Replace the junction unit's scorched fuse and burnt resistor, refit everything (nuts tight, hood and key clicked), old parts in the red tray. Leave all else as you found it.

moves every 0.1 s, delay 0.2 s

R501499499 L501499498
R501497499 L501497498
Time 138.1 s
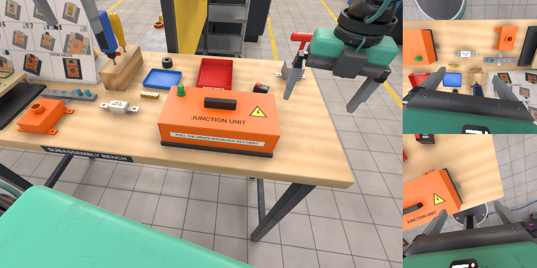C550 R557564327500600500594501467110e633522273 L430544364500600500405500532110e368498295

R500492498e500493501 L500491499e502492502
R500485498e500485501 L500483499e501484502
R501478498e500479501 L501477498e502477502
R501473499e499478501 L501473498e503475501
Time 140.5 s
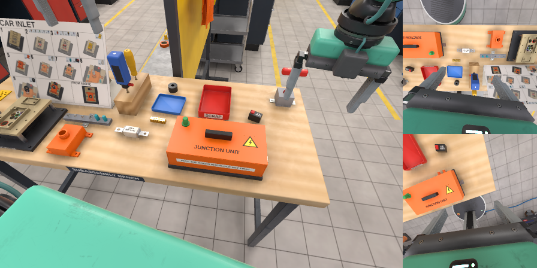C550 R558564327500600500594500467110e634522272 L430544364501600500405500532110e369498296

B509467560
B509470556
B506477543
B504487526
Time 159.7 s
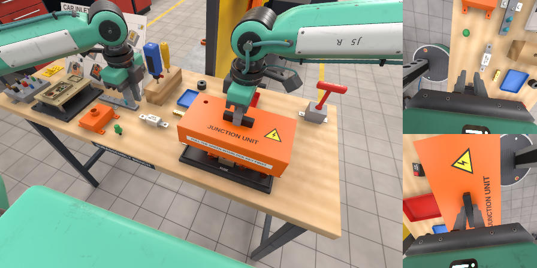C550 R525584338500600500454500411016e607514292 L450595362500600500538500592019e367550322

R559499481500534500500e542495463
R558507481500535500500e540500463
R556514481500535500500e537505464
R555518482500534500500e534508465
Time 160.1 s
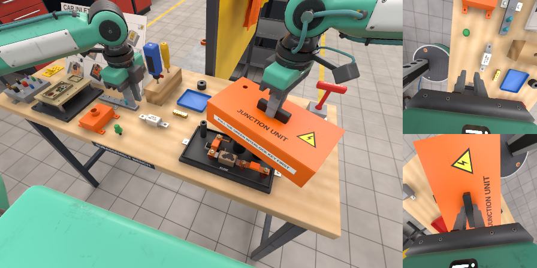C550 R543578333500600500424500435016e620510281 L450595362500600500538500592019e366550322

R554523482500534499500e532511466
R552526482500535499500e529513467
R545531484499535500500e523515473
R535536487500533500500e517516482
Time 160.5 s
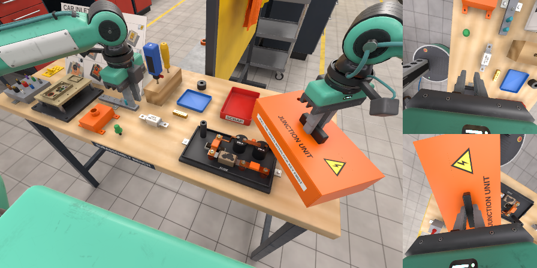C550 R566586326500600501402500480016e635513265 L450595362500600500538500592019e366550322

R520539492500528499500e509515496
R507538496500522500500e502514507
R500532498500513500500e499512511
R499524499e499509509
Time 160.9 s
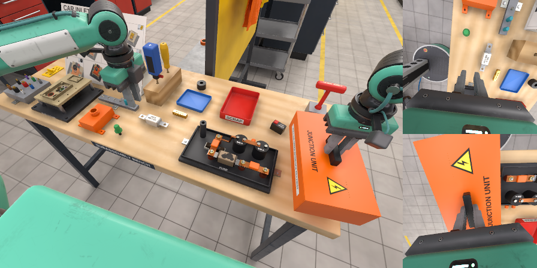C550 R581604321500600500405500532016e643521257 L450595362500600500538500592019e366550322

R500515499
R500509498
R500503498500500500500
hold
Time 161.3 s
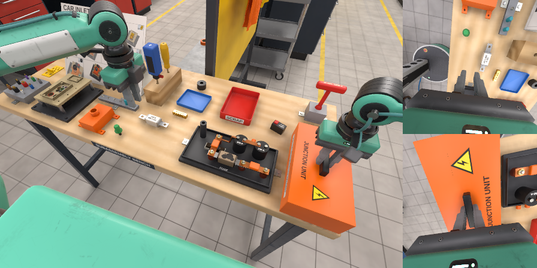C550 R581613321500600500408500539016e643524259 L450595362500600500538500592019e366550322

hold
R500499499500500500520
hold
hold
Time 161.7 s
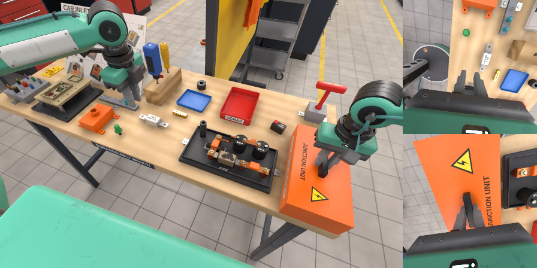C550 R581614320500600500408500539016e643524260 L450595362500600500538500592019e366550322

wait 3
R500500499
hold
R500500499
R500500499
hold
hold
R501490502500498500500
R503480507500493500506
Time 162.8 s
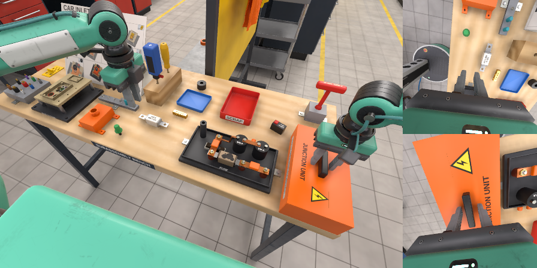C550 R581615321500600500408500539036e643524260 L450595362500600500538500592019e366550322

R508473522500482500500
R513470536500471500500
R517471547500464500500
R519473551500461500500e487501521
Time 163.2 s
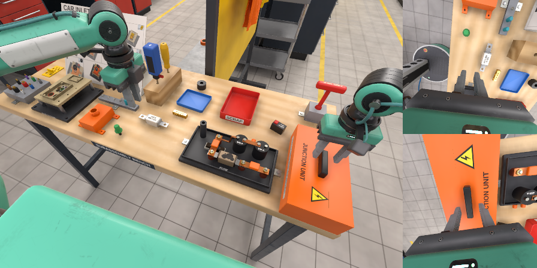C550 R584606327500600500402500522042e641523262 L450595362500600500538500592019e366550322

R521478554500460500500e485504525
R522481555500460500500e483508529
R522484555500460500500e480510532
R522485555501461500500e476511535
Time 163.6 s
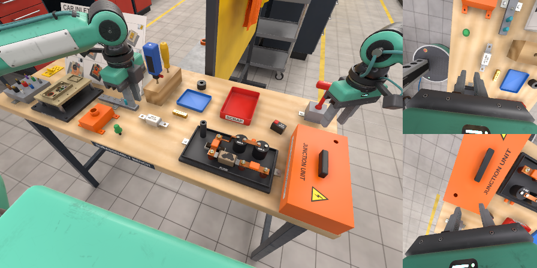C550 R592596349500600499406500466042e636524271 L450595362500600500538500592019e366550322

R521486553501462500500e474513534
R520487548501465500500e471512535
R515490536501474500500
R510493523501483500500
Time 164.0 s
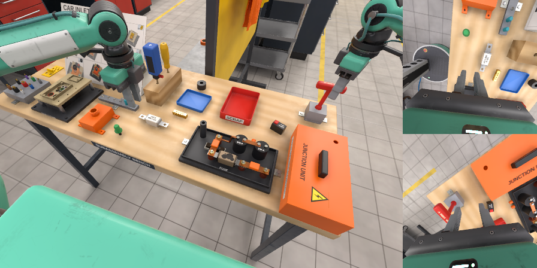C550 R600590370499600499433499426042e628527281 L450595362500600500538500592019e366550322

R506496510501491499500
hold
R501499499
hold
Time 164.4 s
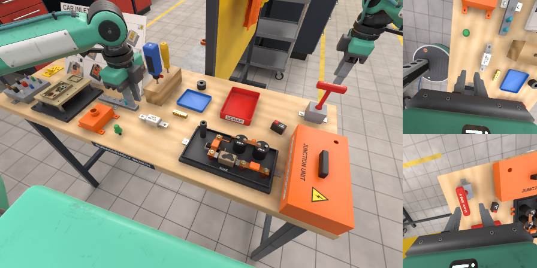C550 R605587381500600500457500410042e621530289 L450595361500600500538500592019e366550321

R501501499500500500500
R503507502500499500500
R505515505500498500500
R506524506500498500500
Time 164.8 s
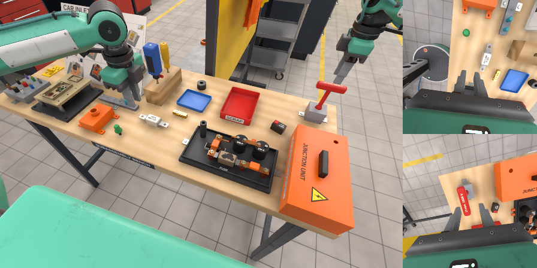C550 R605587381500600500457500410042e621530289 L450595362500600500538500592019e366550322

R505530505500498500500
R503534502
R501535499
R501534498
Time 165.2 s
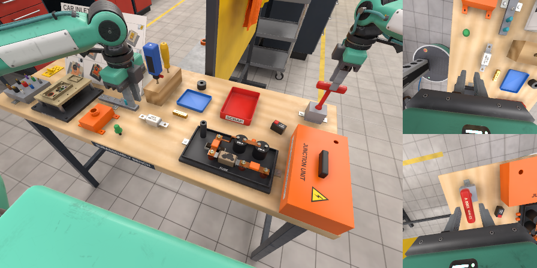C550 R607597384500600500460500409042e619536292 L450595362500600500538500592019e366550322

R501531498
R500522498
R500513498
R500508498
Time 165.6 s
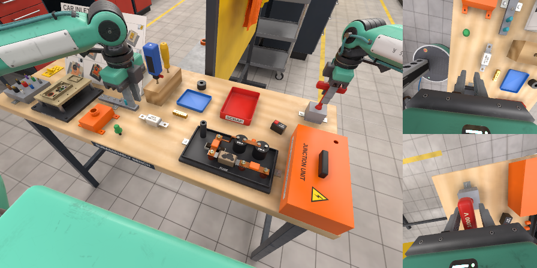C550 R607611385500600499460500408042e620543293 L450595362500600500538500592019e366550322

R500507498
R500504499
R501503498
hold
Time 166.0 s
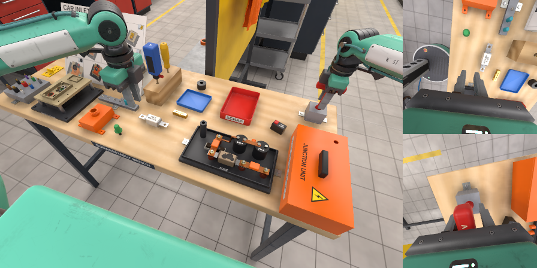C550 R607616385500600500460500408042e620545293 L450595362500600500538500592019e366550322

hold
R501503498500500500460
R501503498500500500460
R501503498499500500462
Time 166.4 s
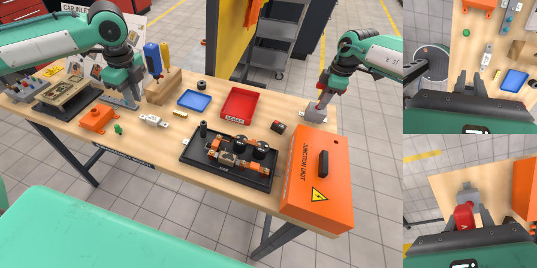C550 R607616385500600500460500408042e620545293 L450595362500600500538500592019e366550322

hold
hold
hold
hold
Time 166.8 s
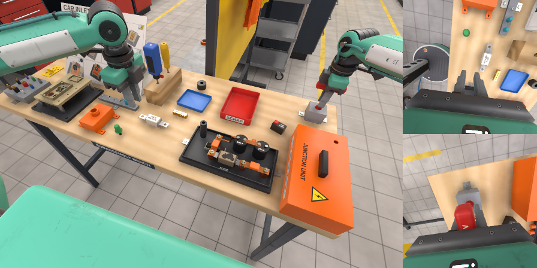C550 R607616385499600500460500408021e620546293 L450595362500600500538500592019e366550322

hold
R501493497
R501482498
R501467498
R499458497
R493449496501504499500e495474499
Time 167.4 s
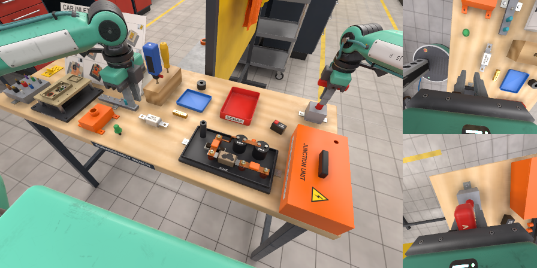C550 R607611384500600500460499408021e620544292 L450595361500600500538500592019e366550321

R484448493500511500500e493471498
R467463487500522500500
R450484482500531500500
R442498479500536500500
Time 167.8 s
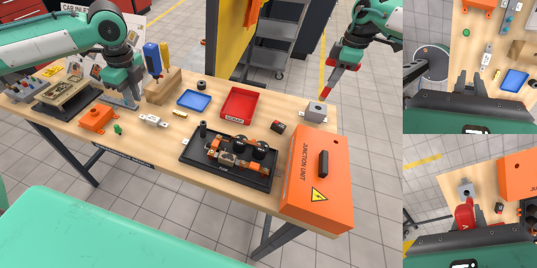C550 R602591383500600500450500413021e620533291 L450595361500600500538500592019e366550322

R441501478500538500500
R442502477500538500500
R441502477501538500500e483484507
R441501478501538500500e479483508
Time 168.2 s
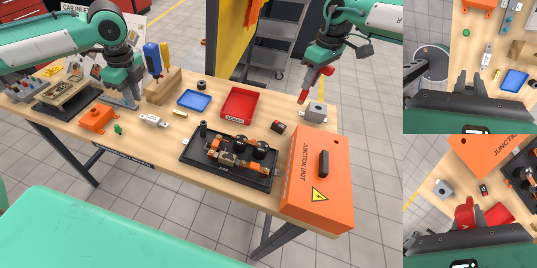C550 R575591373500600500410500456021e616524290 L450595362500600500538500592019e366550322

R442501478500538500500e475485510
R442502478500538501500e472486511
R442502478500539501500
R442501477500539500500
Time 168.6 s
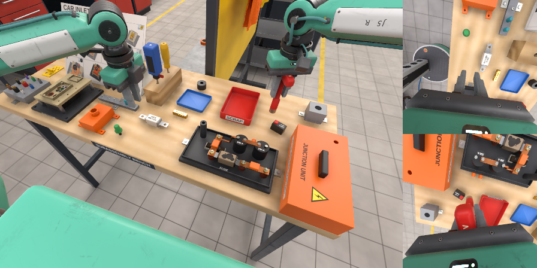C550 R553592366501600500400501503021e610519293 L450595362500600500538500592019e366550322

R442501478501538500500
R445501479501536500500
R450501481500533500500
R462501485500525501500
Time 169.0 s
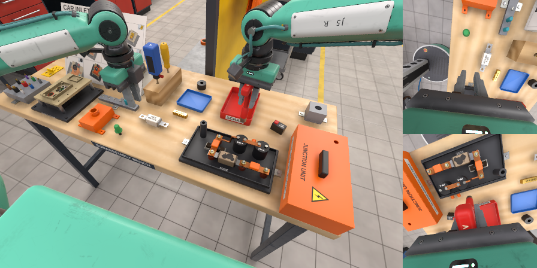C550 R528593357500600500417500556021e596511297 L450595362500600500538500592019e366550322

R476500489500516501500
R489499494500508501500
R498498497500503500500
R501498499
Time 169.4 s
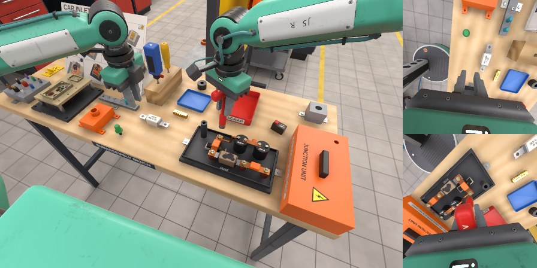C550 R514594352500600500439500579021e584507299 L450595362500600500538500592019e367550322

hold
hold
hold
R501498498
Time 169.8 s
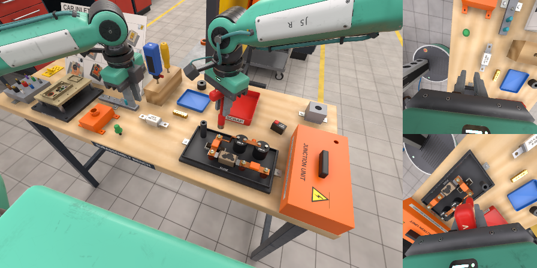C550 R513594352500600500440500580021e583507299 L450595362500600500538500592019e367550322

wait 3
R500505498
R500512498
R500517499
R500518499
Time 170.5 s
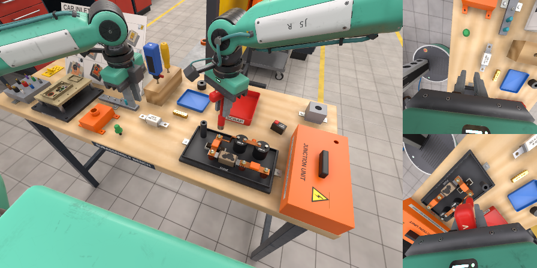C550 R513596352500600500440500580021e583508300 L450595362500600500538500592019e367550322

R500517499
R500514499
R501511499
R501508498
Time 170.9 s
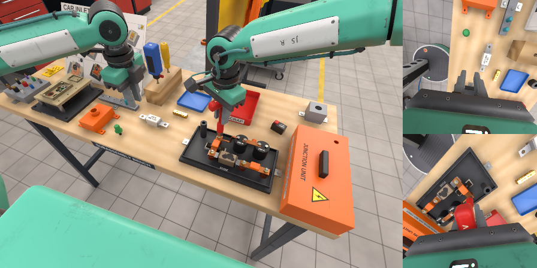C550 R513603352500600500440500580021e582511301 L450595362500600500538500592019e367550322

R501504498
hold
R501498498500500501500
Re498499500
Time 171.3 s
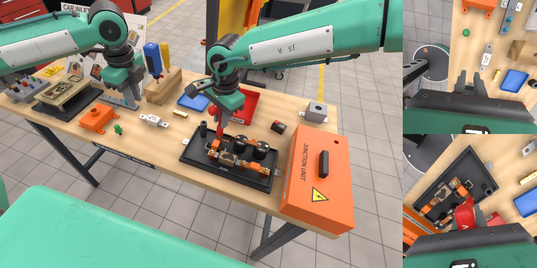C550 R513607352500600500440500580021e582513302 L450595362500600500538500592019e367550322

hold
hold
R500499498500476500500
R499499498500453500500
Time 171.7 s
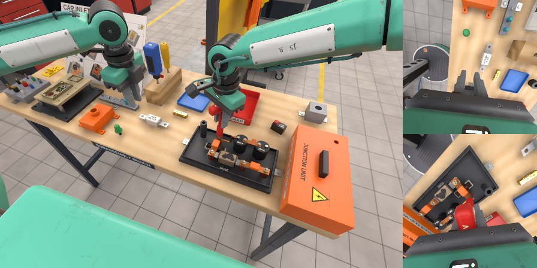C550 R513607352499600500440499580021e582512302 L450595362500600500538500592019e367550322

R499499498499443500500
R499499498499442501500
R500499498499441501500
R500499498500441501500
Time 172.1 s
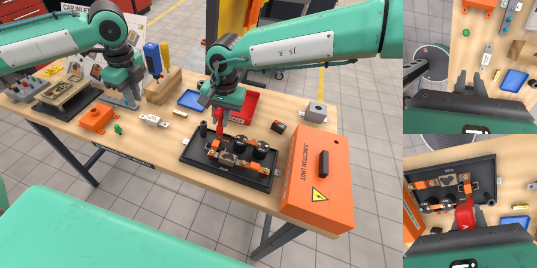C550 R513606352501600500404501528021e584516303 L450595362500600500538500592019e366550322

R499499498499442502500
R499499498499442502500e507515503
R499499497499442501500
R499499497500441501500
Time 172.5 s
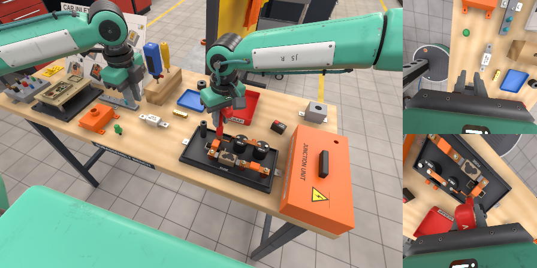C550 R513606352501600500416500446021e588524305 L450595362500600500538500592019e366550322

R499499497499441501500
R500499498499442502500
R500499498499442502500
R500498498499442502500e505512501
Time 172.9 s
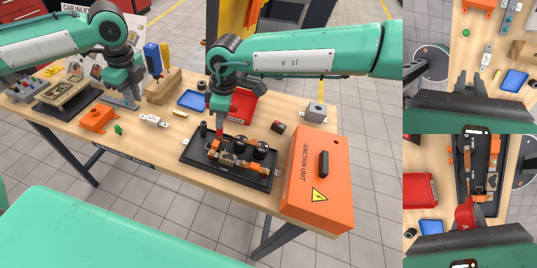C550 R513607352501600500486500401021e590529306 L450595362500600500538500592019e366550322

R500498497499441501500
R500498498500441501500
R500499498500442501500
R500499498499442501500
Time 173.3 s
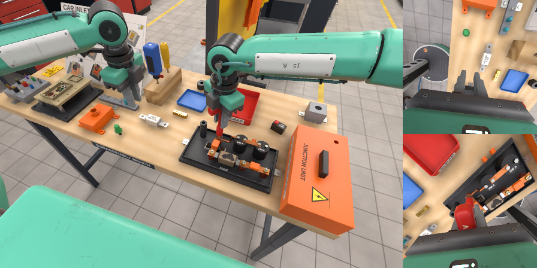C550 R513606352501600500566500425021e593534306 L450595361500600500538500592019e366550322

R500499498499442501500e501507501
R500499498499441500500
R500498499500441500500
R500498499500445501500
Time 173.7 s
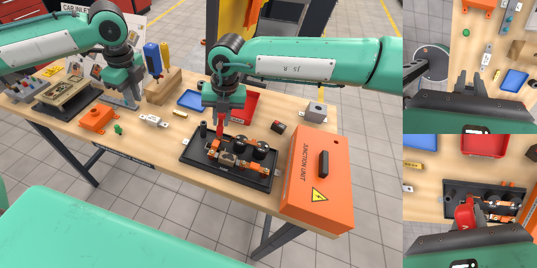C550 R513607352500600500600500499021e594538307 L450595362500600500538500592019e366550322

R501493499499466501500
R500489499500491501500
R500490498500522500500
R501495497500547500500
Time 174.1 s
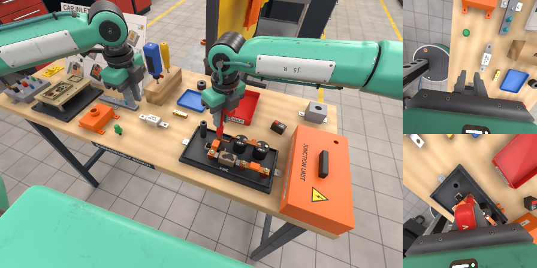C550 R513605352500600500582500558021e594540307 L450595361500600500538500592019e366550322

R501498498500559500500e498491499
R501499499501561500500
R500499499500561500500
R499499498500560500500
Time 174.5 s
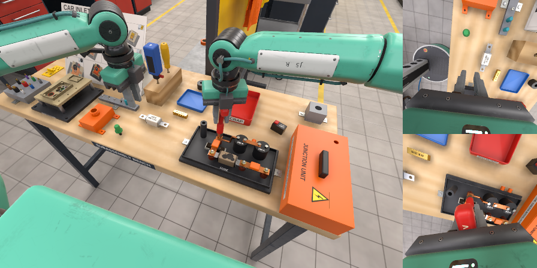C550 R513603352500600500600500495021e594537306 L450595362500600500538500592019e366550322

R500498498500560500500e495488499
R500498498501561500500
R500498499501561500500
R500499499500561500500
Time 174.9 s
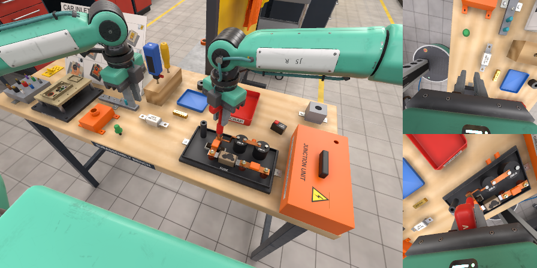C550 R513604351500600500559500419021e593533306 L450595362500600500538500592019e366550322

R500499499500561500500
R500498499500561500500e492487499
R500498499500560500500
R501498499500560500500
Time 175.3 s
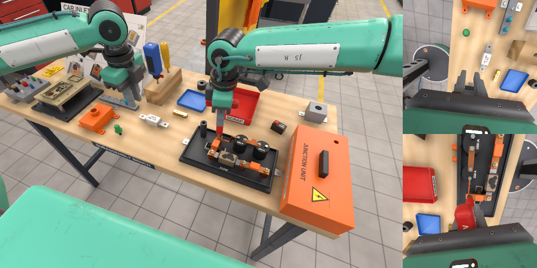C550 R513604352500600500474500403021e591528305 L450595362500600500538500592019e366550322

R501499499501561499500
R502499499500561499500e491484497
R501498499500561500500
R501498500501561500500
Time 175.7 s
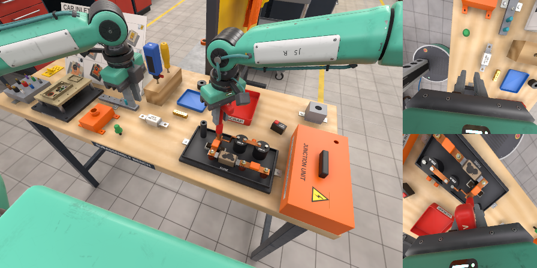C550 R513604352500600500409500459021e589522304 L450595362500600500538500592019e366550322

R502498499501561499500
R502498499500561500500e486483496
R501498499500561500500
R501498498500561500500
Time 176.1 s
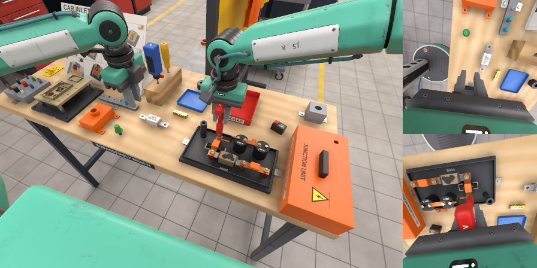C550 R513604352500600500411500545021e585515303 L450595362500600500538500592019e367550322

R502499498500560499500
R502499498500556499500
R501501499500536500500
R501503498500514500500
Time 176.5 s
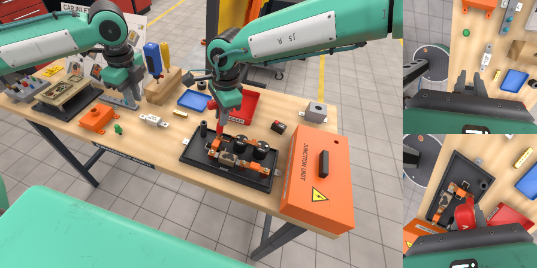C550 R513604352500600500488500599021e577505299 L450595362500600500538500592019e367550322

R501505499
R501505499
R501503498
R500500498
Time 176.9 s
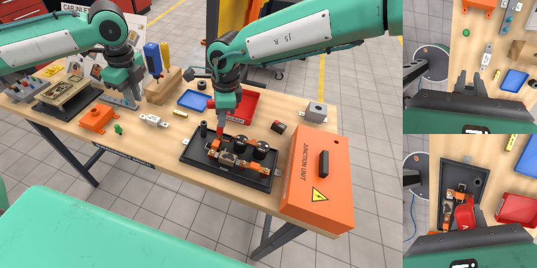C550 R513606352500600499500501600021e575505300 L450595362500600500538500592019e367550322

hold
hold
R500499499500476501500
R500499499500451501500
R500499499500440502500
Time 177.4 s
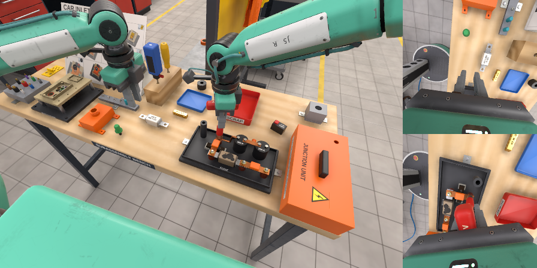C550 R513606352500600500500500600021e575505300 L450595362500600500538500592019e367550322

R499499498500439502500
R499499498500439501500e511520507
R498499498500439501500
R499498498499439501500
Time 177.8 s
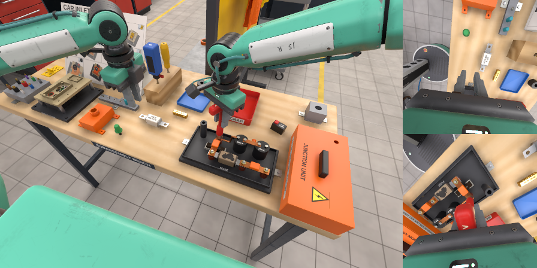C550 R513606352500600500429500571021e582513302 L450595362500600500538500592019e366550322

R499498498499439501500
R499499498500440502500
R499499497500440502500e508517504
R499499497499439502500
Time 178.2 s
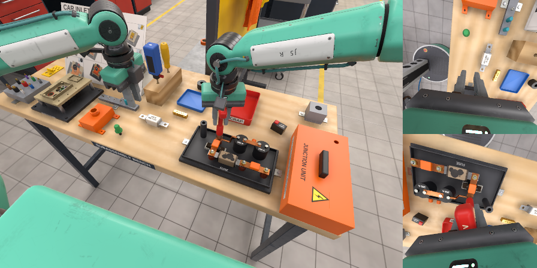C550 R513606352501600500401501489021e586520304 L450595362500600500538500592019e366550322

R499499497499439501500
R500499497499439501500
R500499497499439501500
R500499498499439501500e504513502
